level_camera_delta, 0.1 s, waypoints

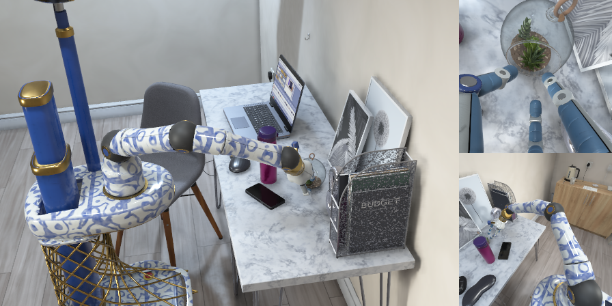R 207 1105 1611, 31 74 60, 85 7 -53, 44, tips 0 -34 146, 10 13 155, -34 20 147. Camera 1180, -3 52 85, 100 6 0

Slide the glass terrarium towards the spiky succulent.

R492478489500510504501t500500500i501500500m500500500
